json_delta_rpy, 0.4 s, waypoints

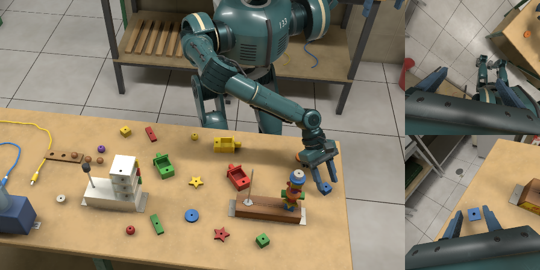R 603 -6 42, 63 12 -77, 19 -98 1, 46. L 273 315 376, 0 0 -100, 0 -100 0, 110. Base. Camera 1172 -633 1114, -62 24 -75, 36 93 0

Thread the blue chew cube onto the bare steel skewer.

{"right": {"position": {"x": 2.9, "y": -0.3, "z": -22.8}, "rotation": {"roll": 0.0, "pitch": 0.0, "yaw": -0.1}, "grip": 0.21}, "left": {"position": {"x": 0.0, "y": -0.1, "z": 0.0}}}
